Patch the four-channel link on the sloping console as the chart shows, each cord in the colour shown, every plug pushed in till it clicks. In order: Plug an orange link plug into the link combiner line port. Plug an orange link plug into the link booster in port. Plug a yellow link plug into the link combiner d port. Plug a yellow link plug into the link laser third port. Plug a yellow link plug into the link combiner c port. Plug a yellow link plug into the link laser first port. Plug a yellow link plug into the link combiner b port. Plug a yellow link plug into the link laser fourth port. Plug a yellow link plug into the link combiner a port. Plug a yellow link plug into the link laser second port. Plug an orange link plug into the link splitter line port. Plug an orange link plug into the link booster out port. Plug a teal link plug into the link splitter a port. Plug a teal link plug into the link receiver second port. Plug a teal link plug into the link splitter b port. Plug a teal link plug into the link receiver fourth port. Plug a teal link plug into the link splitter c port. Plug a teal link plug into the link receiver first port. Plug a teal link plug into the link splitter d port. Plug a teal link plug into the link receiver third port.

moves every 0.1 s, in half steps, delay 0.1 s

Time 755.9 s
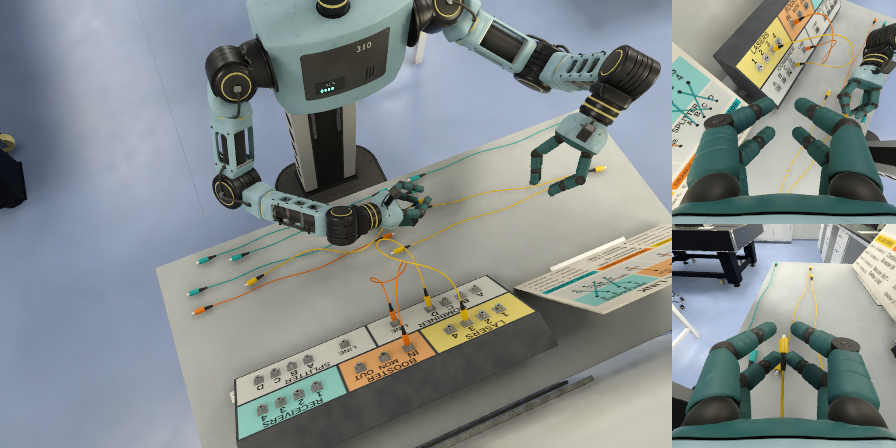C567 R541744370582537545548500412013t519485631i519515631m481509629r481490629e432748381 L593695352456571445422500562020t519518631i519482631m481482631r481518631e610712435

R479346524492512520500
R487342511491526524500
R502350493491544529500
R516364478490558533500
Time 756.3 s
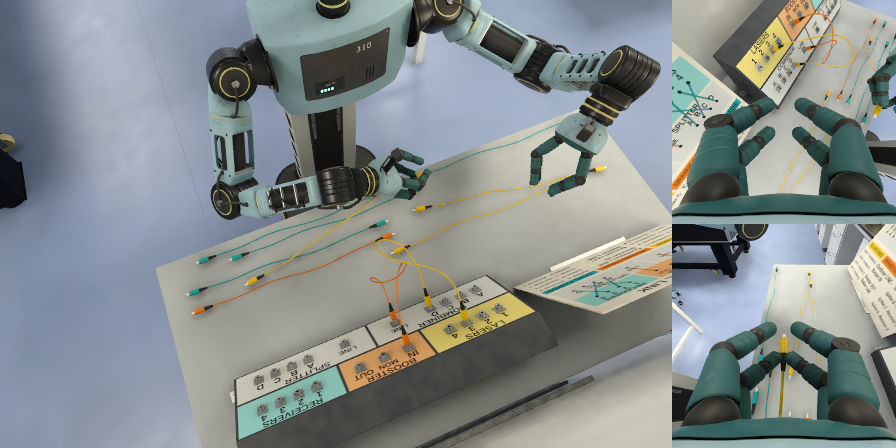C567 R538720374579549536541501409013t519485631i519515631m481509629r481490629e434742371 L593696352456571445422500562020t519518631i519482631m481482631r481518631e610712435

R531390460493570536500
R541418448496578537500
R546454437500582536500
R550484430503584533500
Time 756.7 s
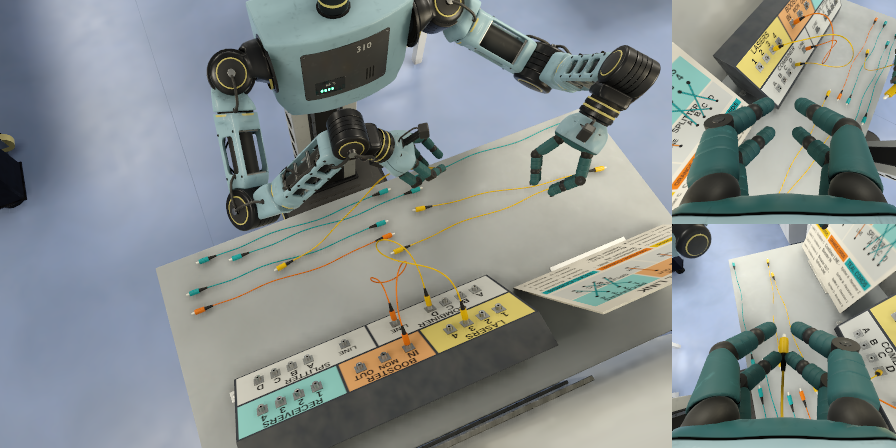C567 R543704366575566505504503400014t519485631i519515631m481509629r481490629e449725356 L593696352456571445422500562020t519518631i519482631m481482631r481518631e610712435

R550516424505586528500
R550542419507588525500
R549568415507588521500
R548588412508588518500
